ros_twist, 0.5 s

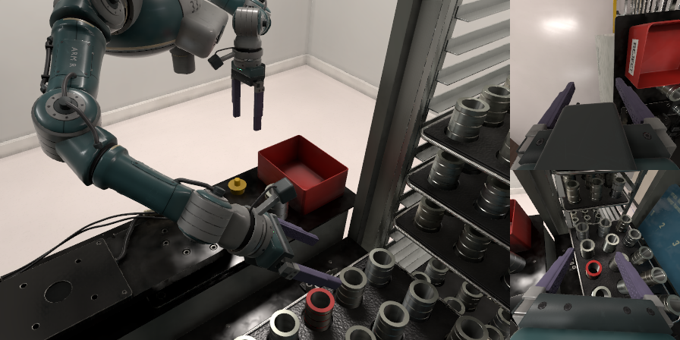R 441 -398 189, 70 33 -63, 43 -90 0, 80. L 242 12 190, 0 -11 -99, 70 -71 7, 80. Camera 405 -831 701, -13 78 -62, 99 17 0

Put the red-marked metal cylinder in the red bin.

right_twist: {linear: {x: 0.000, y: 0.000, z: -0.064}, angular: {x: 0.00, y: 0.00, z: 0.00}}
right_gripper: {position: 0.080}
left_twist: {linear: {x: 0.000, y: 0.000, z: -0.066}, angular: {x: 0.00, y: 0.00, z: 0.00}}
left_gripper: {position: 0.080}
